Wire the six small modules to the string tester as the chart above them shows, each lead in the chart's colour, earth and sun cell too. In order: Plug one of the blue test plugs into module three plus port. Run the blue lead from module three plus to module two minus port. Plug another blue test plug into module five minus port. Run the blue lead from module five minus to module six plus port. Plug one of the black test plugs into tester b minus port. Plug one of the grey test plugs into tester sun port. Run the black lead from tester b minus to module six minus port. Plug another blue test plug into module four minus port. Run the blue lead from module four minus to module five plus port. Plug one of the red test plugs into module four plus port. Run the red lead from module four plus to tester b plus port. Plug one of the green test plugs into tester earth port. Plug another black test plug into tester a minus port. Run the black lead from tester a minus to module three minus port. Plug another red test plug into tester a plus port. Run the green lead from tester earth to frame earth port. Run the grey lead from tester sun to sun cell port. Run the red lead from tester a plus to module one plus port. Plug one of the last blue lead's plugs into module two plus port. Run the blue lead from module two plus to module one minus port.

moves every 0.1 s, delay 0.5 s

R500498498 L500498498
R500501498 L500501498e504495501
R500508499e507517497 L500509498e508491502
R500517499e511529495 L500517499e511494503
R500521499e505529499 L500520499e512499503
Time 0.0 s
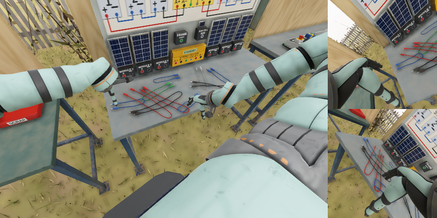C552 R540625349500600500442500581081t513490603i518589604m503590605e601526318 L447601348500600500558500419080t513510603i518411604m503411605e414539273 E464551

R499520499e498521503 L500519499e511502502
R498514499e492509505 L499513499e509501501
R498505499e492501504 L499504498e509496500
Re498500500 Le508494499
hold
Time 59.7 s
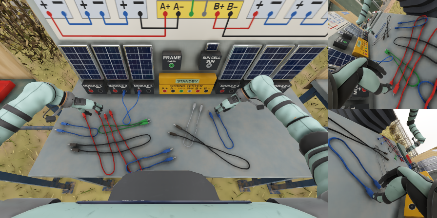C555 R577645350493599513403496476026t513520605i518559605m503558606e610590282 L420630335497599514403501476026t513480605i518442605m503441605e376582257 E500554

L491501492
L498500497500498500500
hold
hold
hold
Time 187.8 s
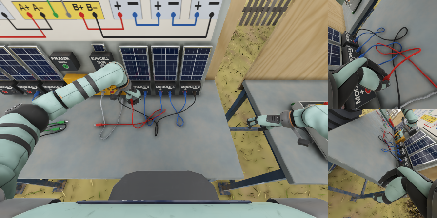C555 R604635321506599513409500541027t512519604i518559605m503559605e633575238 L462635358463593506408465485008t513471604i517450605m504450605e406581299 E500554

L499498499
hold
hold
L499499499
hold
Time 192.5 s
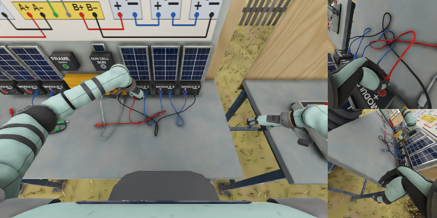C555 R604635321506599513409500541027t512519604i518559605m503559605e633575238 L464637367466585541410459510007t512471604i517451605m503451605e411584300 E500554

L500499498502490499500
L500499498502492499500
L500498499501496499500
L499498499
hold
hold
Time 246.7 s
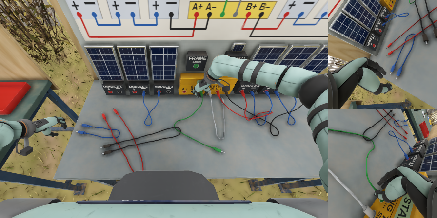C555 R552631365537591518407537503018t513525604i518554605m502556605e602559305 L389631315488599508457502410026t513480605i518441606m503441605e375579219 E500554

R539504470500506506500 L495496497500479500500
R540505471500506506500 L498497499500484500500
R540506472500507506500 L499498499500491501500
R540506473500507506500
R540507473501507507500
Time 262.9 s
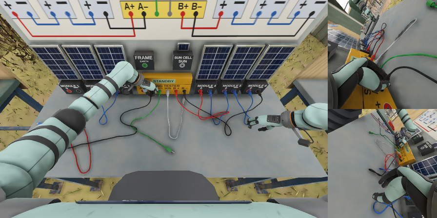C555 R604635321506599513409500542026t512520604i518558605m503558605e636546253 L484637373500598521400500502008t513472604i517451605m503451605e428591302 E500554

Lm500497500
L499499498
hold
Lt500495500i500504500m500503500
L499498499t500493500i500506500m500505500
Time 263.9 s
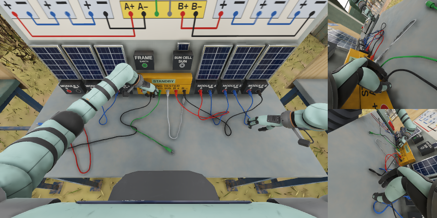C555 R604635321506599513409500542026t512520604i518558605m503558605e636546252 L484638371500598521400500500015t513475605i518447606m503447605e426592300 E500554

Lt504467485i499517491m501512495
L499498500t505465483i499519490m501512495
L498498502t504470486i500517491m500511495
L497498505500499499500t504468483i500520489m500513494
L497498507t501468481i500522488m500514493
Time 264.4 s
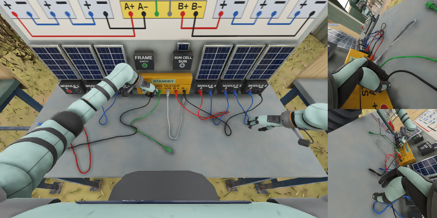C555 R604635321506599513409500542026t512520604i518558605m503558605e636546252 L484638370500598521400500500009t513474605i518454606m503449605e426592300 E500554

L496497508t501466478i499523486m501516492
L495498510t502465477i498523486m501515493
L494498512
L494497514i498524486
L493497516
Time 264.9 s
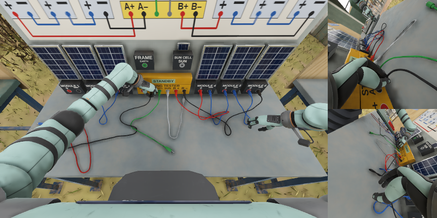C555 R604635321506599513409500542026t512520604i518558605m503558605e636546253 L484638372501598520400501500001t517467604i518455604m503450605e427592301 E500554

L492497516
hold
L495496513
L498495510
L500494504
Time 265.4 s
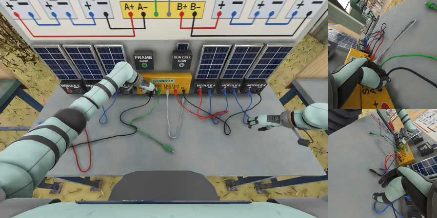C555 R604635322506599514409500542026t512520604i518558605m503558605e635546255 L483638374501598520400501501000t519465603i518455605m500450605e428591304 E500554

L502494499
L502494499
hold
hold
hold
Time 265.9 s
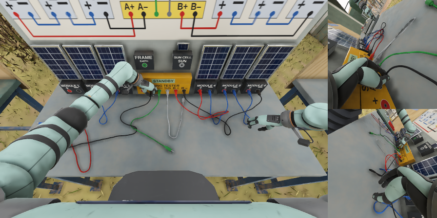C555 R604635322506599513409500542026t512520604i518558605m503558605e636546254 L483639374500598520400500501000t520461601i519454605m499448606e429590304 E500554

L500494499500499500500t500472482m505515492
L499496499499500500500t498481489i499515492m504511494
Lt496502500i500498499m501498498
L500493498t494518503i501486501m499490500
L500489496t494521503i501486501m499489500
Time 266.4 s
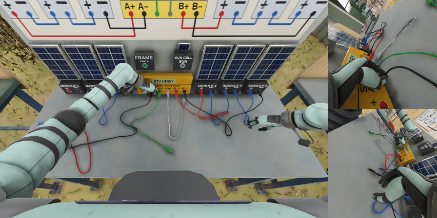C555 R604635321506599513409500542026t512520604i518558605m503558605e636546252 L484640372500598520400500501000t519461601i518457604m500450606e428591301 E500554

L498486493501498499500t494520502m499491500
L494484484500491499500t497511501m499496501
L489481475499484500500t500502500
L480481468498479499500t501498500m500501500
L470485464498476499500t501497500
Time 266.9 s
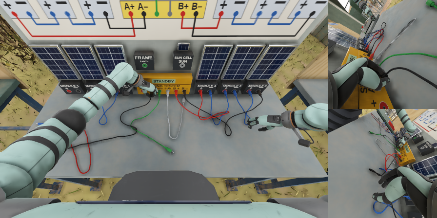C555 R604635321506599513409500542026t512520604i518558605m503558605e636546252 L484639372500598519400500501009t516469603i518449604m504446605e428591301 E500554

L463488465499477499500
L460491467499480499500
L459493469498482499500
L458494471498482499500e469499462
L456496472499483499500e471498460
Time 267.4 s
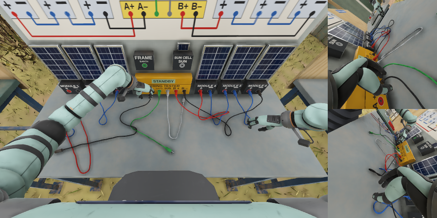C555 R604635321506599513409500542026t512520604i518558605m503558605e636546252 L477630360496598518403501474027t512481604i518441605m503441605e413594293 E500554

L455497472499484500500e471493459
L455498472499484500500e474490459
L455498473499484499500e476487457
L455500473499484499500e479486456
L455500474499485500500e483485456
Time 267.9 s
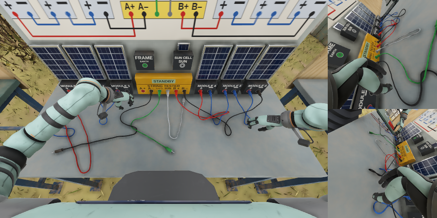C555 R604635321506599513409500542026t512520604i518558605m503558605e636546253 L455626343492599514420502440026t513480604i518441605m503441605e392595274 E500554

L455501475499485500500
L454503475499484500500
L454505475500483500500
L454506476500483500500e500491457
L454508477500482500500
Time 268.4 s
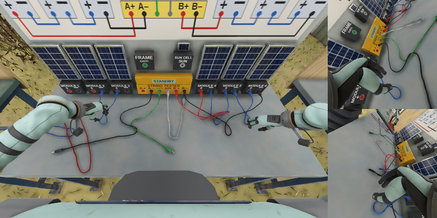C555 R604635321506599513409500542026t512520604i518558605m503558605e636546253 L431625328490599510441502419026t513480604i518441605m503441605e378589250 E500554

L455511477500481500500
L456514477500479499500
L457518479500477499500
L463525482500475500500
L471529485500475500500
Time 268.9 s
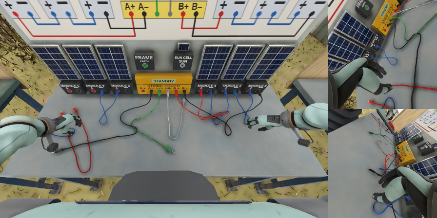C555 R604635321506599513409500542026t512520604i518558605m503558605e636546253 L406628315489599506469503405026t513480604i518441605m503441605e374581225 E500554

L483525491500480500500
L493518497500487500500
L498509500500493500500
hold
L500500500
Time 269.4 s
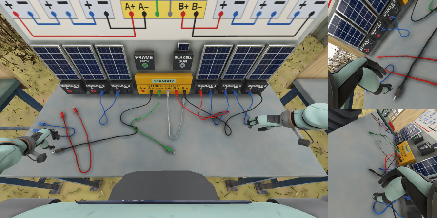C555 R604635321506599513409500542026t512520604i518558605m503558605e636546253 L384638304489599502511503401026t513480604i518441605m503441605e381585208 E500554

hold
L499500500
L499505500
L500510500500500499500
L500513501
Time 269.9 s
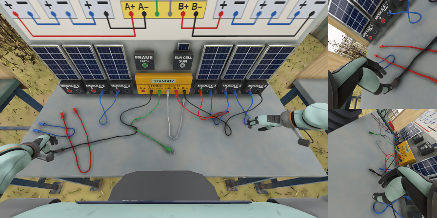C555 R604635321506599513409500542026t512520604i518558605m503558605e636546253 L381645302489599501528504404026t513480604i518441605m503441605e388594206 E500554

L500515501
L500512500
L500509499
L500506499
L499503500
L499501500
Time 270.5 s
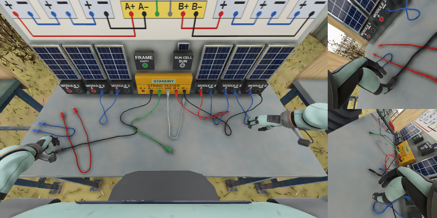C555 R604635321506599513409500542026t512520604i518558605m503558605e636546253 L381648302490600500528503404026t513480604i518441605m503441605e390596207 E500554

hold
hold
hold
L500500500
L501499501
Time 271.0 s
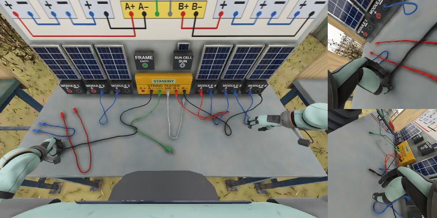C555 R604635321506599513409500542026t512520604i518558605m503558605e636546253 L381654302490600500528503404026t513480605i518441605m503441605e391598207 E500554

L502500501
L502500500
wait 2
L500500500t502500500
hold
Lt502498500i500502500m500503500
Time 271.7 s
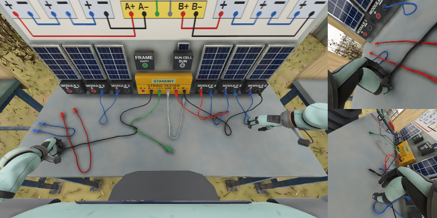C555 R604635321506599513409500542026t512520604i518558605m503558605e636546253 L381654303490600500528503404026t512480604i518441605m503441605e392598208 E500554

Lt501496500i500505500m500505500
Lm500505500
Lt501496500i500505500m500505500
Lt501496500i500505500m500505500
Lt501496500i500505500m500505500
Lt501496500i500505500m500505500
Lt501495500i500505500m500505500
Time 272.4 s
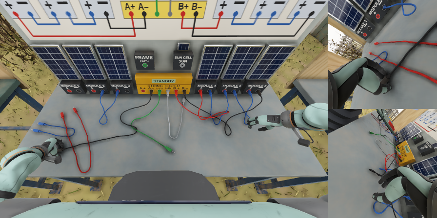C555 R604635321506599513409500542026t512520604i518558605m503558605e636546253 L382654303490600500528503404022t512479604i518443605m503444605e392598208 E500554

Lt501499500i500501500m500501500
Lt501492498i499505498m500502499
Lt502485495i499509496m501504497
Lt503479493i499512495m501506497
Lt502481493
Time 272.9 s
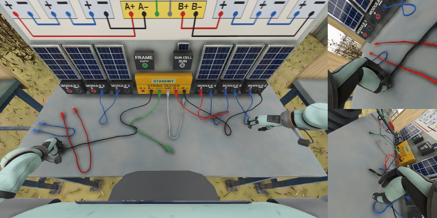C555 R604635321506599513409500542026t512520604i518558605m503558605e636546253 L382654303490600500528503404012t512475605i518451606m503451605e392598208 E500554

Lt502480493i499512495m500507497
hold
L499495500
L499488501500501500500
L500477507500504500500
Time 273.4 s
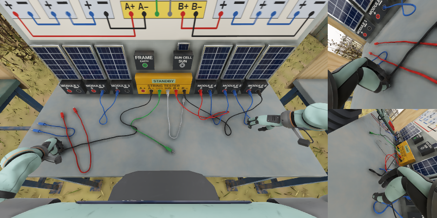C555 R604635321506599513409500542026t512520604i518558605m503558605e636546253 L382654303490600500528503404009t512474604i518453605m504452605e392598208 E500554

L501467514500506500500
L503462521500510500500
L505461526500513501500e476480524
L509462529499514501500
L513464530499516500500
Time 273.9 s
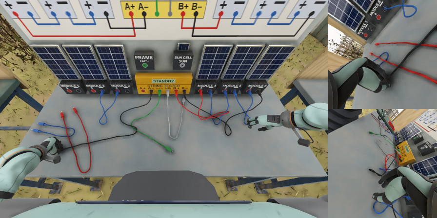C555 R604635321506599513409500542026t512520604i518558605m503558605e636546253 L382652303490600500527503404008t512473604i518453605m503452605e391597207 E500554

L517467529500518501500
L522469529500518501500
L527474529500519500500
L532479528500521500500
L536485527501522501500e501500537
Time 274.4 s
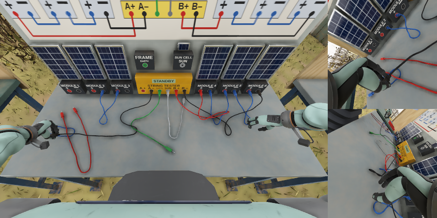C555 R604635321506599513409500542026t512520604i518558605m503558605e636546253 L384632315489599502508503400008t512473604i518453605m503452605e379587218 E500554

L539491525501522501500e506507537
L541497523500522501500e509511537
L542502522501522501500
L542506521501522500500
L542509519501522500500
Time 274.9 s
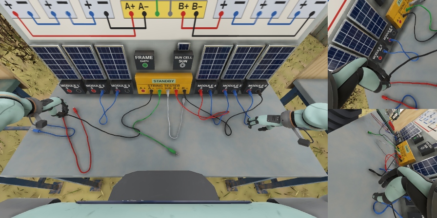C555 R604635321506599513409500542026t512520604i518558605m503558605e636546253 L396619330488599505475502403008t512473604i518453605m503452605e371577238 E500554

L541513518501522500500
L540516517501522501500
L538518517501523501500e529518531
L536521518502524500500
L531524520502526500500
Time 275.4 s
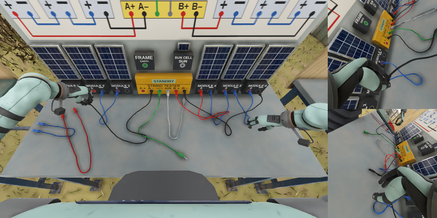C555 R604635321506599513409500542026t512520604i518558605m503558605e636546253 L420617345489599511434501425008t512473604i518453605m503452605e377583259 E500554

L525524521502526501500
L516520521502523501500
L507515519502519501500
L502508514501512500500
L500501508501504500500
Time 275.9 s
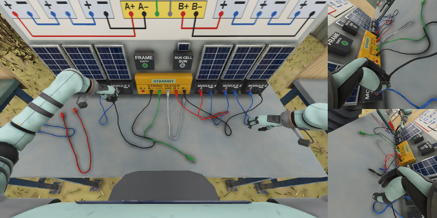C555 R604635321506599513409500542026t512520604i518558605m503558605e636546253 L442628355494599516408501460008t512473604i518453605m503452605e391591277 E500554

L499498503
hold
hold
hold
hold
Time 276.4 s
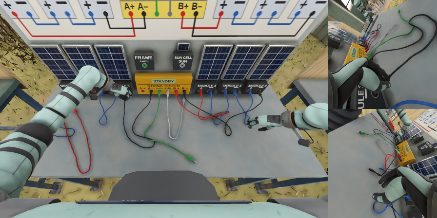C555 R604635321506599513409500542026t512520604i518558605m503558605e636546252 L451638366500598519400500498008t512473604i518453605m503452605e406592291 E500554

L500498502497500500500
L500496503494501500500
L500497503495501500500
L500498503
L500498503
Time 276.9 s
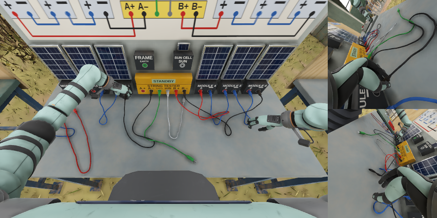C555 R604635321506599513409500542026t512520604i518558605m503558605e636546252 L451638368500598520400500499008t512473604i518453605m503452605e407592292 E500554

L499498502
L498498502
L499499502
L499499503
L499498503
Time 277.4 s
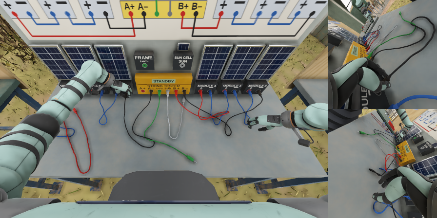C555 R604635321506599513409500542026t512520604i518558605m503558605e636546252 L451637370500599514400500500008t512473604i518453605m503452605e410589296 E500554

L499498504
L499499505
L499499499
hold
hold
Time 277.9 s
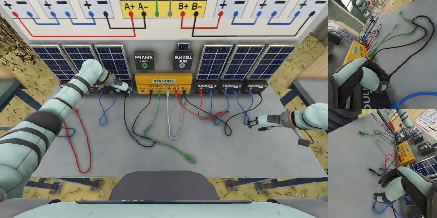C555 R604635321506599513409500542026t512520604i518558605m503558605e636546253 L451637372500599514400500500008t512473604i518453605m503452605e412588298 E500554

hold
hold
hold
L499498499t502487496i499508497m500505498
L499498500t501497499i500502499m500501499
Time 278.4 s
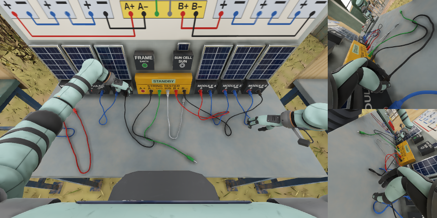C555 R604635321506599513409500542026t512520604i518558605m503558605e636546252 L451638372500599514400500500008t512473604i518453605m503452605e413588298 E500554

Lt500501500i500499500m500499500
L499499500t500501500i500499500m500499500
L499500497499500500500t500502500i500498500m500498500
L498500493t500502500i500498500m500498500
L498499494499500500500t500504500i500496500m500496500
Lt500502500
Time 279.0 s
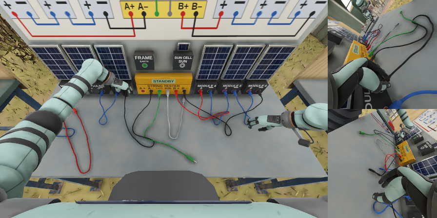C555 R604635321506599513409500542026t512520604i518558605m503558605e636546252 L451637372500599514400500500009t512474604i518452605m503451606e413588298 E500554

Lt501500500i500497500m500497500
L499499499i500498500
Lt501496500i500503500m500504500
Lt501494500i500505500m500506500
L498498499i500505500m500506500
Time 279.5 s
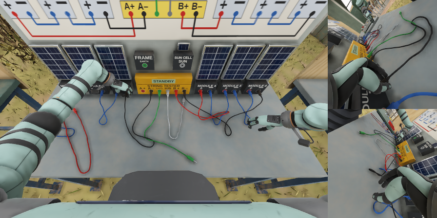C555 R604635321506599513409500542026t512520604i518558605m503558605e636546252 L451638370500599512400500500016t511477605i518449605m503448606e412588297 E500554

Lt500495500i500506500m500506500
Lt500500499i500506500m500501499
Lt500498500i500504500m501503499
Lt502483494i499509496m501508496
Lt504469486i498517491m501513494
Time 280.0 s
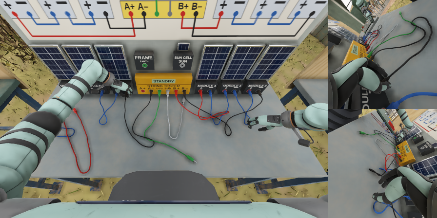C555 R604635321506599513409500542026t512520604i518558605m503558605e636546252 L450638370500599512400500500012t513474605i518449606m503449606e412588297 E500554

Lt504469486i498517491
L498499502i498517491m501514493
L498499504t504470485
L498498505t504468483i497520489m500515493
L496499508t505465480i498523487m498516492
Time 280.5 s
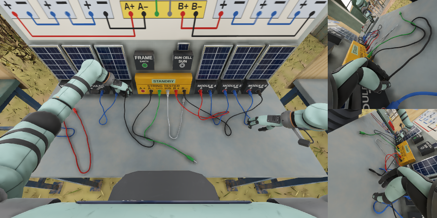C555 R604635321506599513409500542026t512520604i518558605m503558605e636546252 L450638370500599512400500500007t513472605i518454606m503450606e412588297 E500554

L496499510t505463477i498526485m498518491
L495499512t505463477
L494500514
L494500513m501519490
L493500511
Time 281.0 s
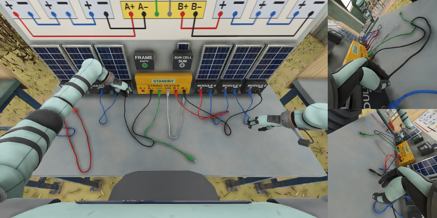C555 R604635321506599513409500542026t512520604i518558605m503558605e636546254 L450638373500599512400500500006t513470604i518453605m506450607e413587300 E500554

L493500511
L495500511
L498501510
L499501505
L501500499
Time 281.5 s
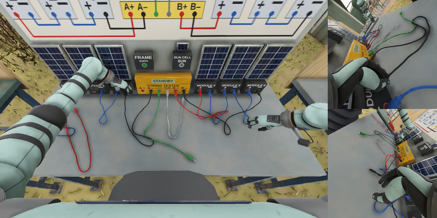C555 R604635322506599514409500542026t512520604i518558605m503558605e635546255 L449637375500599512400500501005t515467603i519451606m505448608e415585304 E500554

L501501499
L500500500
hold
hold
Lt503473486i497522490m500516493
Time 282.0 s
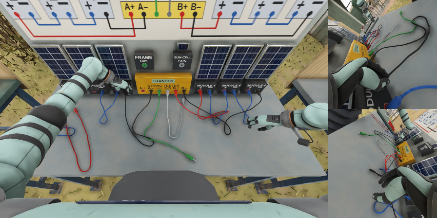C555 R604635322506599513409500542026t512520604i518558605m503558605e636546254 L449637375500599512400500501005t514467603i519451606m505447608e416585303 E500554

L499498500t501490496i499508497m500505498
L499497500t500500499i500499500m500499500
L499496499t500500499i499498500m500498500
L499492497t500501500i499498500m500498500
L498488494t500501500i499498500m500498500
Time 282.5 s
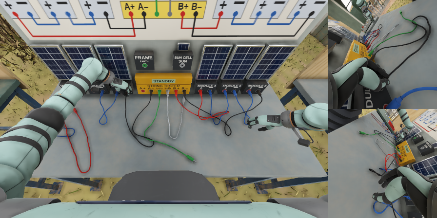C555 R604635321506599513409500542026t512520604i518558605m503558605e636546253 L450637373500599512400500500005t514467603i519451606m504448607e414586300 E500554

L494481483501495499500t500505500i500494499m500496499
L486475473501490499500t499509501i500492499m499494498
L472477471501488499500m499496498
L460484476501487499500t499506501i499497500m499499499
L454489482500488499500
